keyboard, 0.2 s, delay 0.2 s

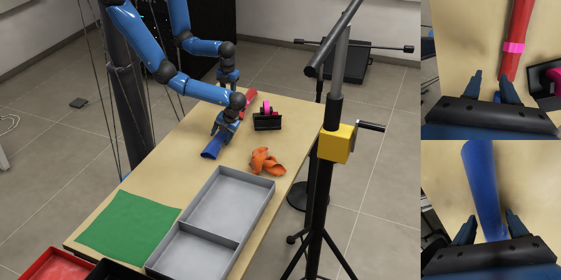R -22 1134 1514, -34 92 18, 82 38 -43, 64. L 23 1059 1753, -1 100 0, 89 1 -46, 40. Base. Camera 1165, -4 60 80, 100 6 0

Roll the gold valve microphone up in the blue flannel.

-
